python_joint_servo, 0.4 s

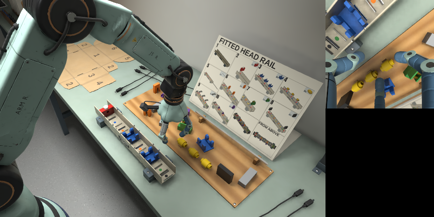R joints 16 26 104 6 43 -27, 442 -126 88, -3 4 -100, 99 11 -3, 57, tips 0 -37 147, 31 18 146, -31 18 147. Torso joints 252. Base. Camera -44 -484 752, 57 46 -67, 61 -79 -2
arm.servo_j([0.283, 0.457, 1.820, 0.106, 0.758, -0.470])
arm.gripper.move(0.057)
arm.move_thumb(0.000, -0.037, 0.147)
arm.move_index(0.031, 0.018, 0.146)
arm.move_middle(-0.031, 0.018, 0.147)
torso.move(0.252)
base.move(0.000, 0.000, 0.000)

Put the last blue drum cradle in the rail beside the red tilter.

arm.servo_j([0.382, 0.651, 1.480, 0.265, 0.879, -0.638])
arm.gripper.move(0.059)
arm.move_thumb(0.000, -0.038, 0.147)
arm.move_index(0.033, 0.019, 0.146)
arm.move_middle(-0.032, 0.019, 0.147)
